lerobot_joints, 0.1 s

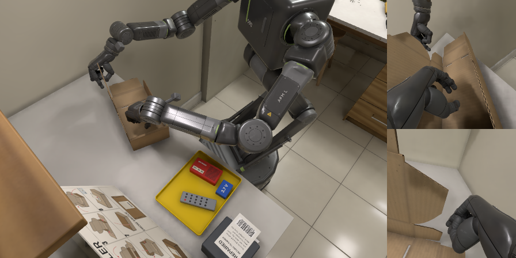R joints 46 16 -28 73 32 -60 30, 660 -125 908, 13 37 -92, 99 -4 12, 0, tips 21 44 80, 17 48 125, 6 44 75, -10 40 66, -22 39 60. L joints 58 31 -60 79 81 -59 -35, 544 89 875, 5 -5 -100, -36 93 -7, 22, tips 15 -28 124, 24 -66 126, 6 -65 125, -10 -40 66, -21 -39 59. Torso joints 321. Base. Camera 572 712 1664, -20 -55 -81, -94 33 1
{"right_j1.pos": 46.4, "right_j2.pos": 16.0, "right_j3.pos": -27.5, "right_j4.pos": 73.3, "right_j5.pos": 31.8, "right_j6.pos": -60.0, "right_j7.pos": 30.0, "right_grip.pos": 0, "right_thumb_x.pos": 21.0, "right_thumb_y.pos": 44.2, "right_thumb_z.pos": 80.5, "right_index_x.pos": 17.1, "right_index_y.pos": 48.1, "right_index_z.pos": 124.5, "right_middle_x.pos": 6.2, "right_middle_y.pos": 44.0, "right_middle_z.pos": 74.7, "right_ring_x.pos": -10.1, "right_ring_y.pos": 39.7, "right_ring_z.pos": 66.5, "right_little_x.pos": -22.2, "right_little_y.pos": 38.7, "right_little_z.pos": 59.6, "left_j1.pos": 57.9, "left_j2.pos": 31.4, "left_j3.pos": -60.1, "left_j4.pos": 79.3, "left_j5.pos": 81.2, "left_j6.pos": -58.6, "left_j7.pos": -35.5, "left_grip.pos": 23, "left_thumb_x.pos": 14.9, "left_thumb_y.pos": -28.0, "left_thumb_z.pos": 124.2, "left_index_x.pos": 23.7, "left_index_y.pos": -65.6, "left_index_z.pos": 125.7, "left_middle_x.pos": 6.5, "left_middle_y.pos": -65.4, "left_middle_z.pos": 124.8, "left_ring_x.pos": -9.9, "left_ring_y.pos": -40.0, "left_ring_z.pos": 65.9, "left_little_x.pos": -21.4, "left_little_y.pos": -39.0, "left_little_z.pos": 59.5, "t1.pos": 321.0, "forward.pos": 0.0, "left.pos": 0.0, "turn_left.pos": 0.0}

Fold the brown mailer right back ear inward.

{"right_j1.pos": 47.2, "right_j2.pos": 15.1, "right_j3.pos": -27.8, "right_j4.pos": 70.5, "right_j5.pos": 31.6, "right_j6.pos": -58.2, "right_j7.pos": 29.3, "right_grip.pos": 0, "right_thumb_x.pos": 21.0, "right_thumb_y.pos": 44.3, "right_thumb_z.pos": 80.5, "right_index_x.pos": 16.6, "right_index_y.pos": 48.2, "right_index_z.pos": 124.4, "right_middle_x.pos": 6.2, "right_middle_y.pos": 44.1, "right_middle_z.pos": 74.7, "right_ring_x.pos": -10.1, "right_ring_y.pos": 39.7, "right_ring_z.pos": 66.4, "right_little_x.pos": -21.9, "right_little_y.pos": 38.9, "right_little_z.pos": 59.8, "left_j1.pos": 55.8, "left_j2.pos": 30.6, "left_j3.pos": -60.3, "left_j4.pos": 77.2, "left_j5.pos": 80.7, "left_j6.pos": -56.5, "left_j7.pos": -37.8, "left_grip.pos": 23, "left_thumb_x.pos": 15.0, "left_thumb_y.pos": -27.5, "left_thumb_z.pos": 124.3, "left_index_x.pos": 23.7, "left_index_y.pos": -65.5, "left_index_z.pos": 125.7, "left_middle_x.pos": 6.5, "left_middle_y.pos": -65.3, "left_middle_z.pos": 124.8, "left_ring_x.pos": -10.0, "left_ring_y.pos": -39.8, "left_ring_z.pos": 65.6, "left_little_x.pos": -20.7, "left_little_y.pos": -39.0, "left_little_z.pos": 59.0, "t1.pos": 321.1, "forward.pos": 0.0, "left.pos": -0.1, "turn_left.pos": 0.0}
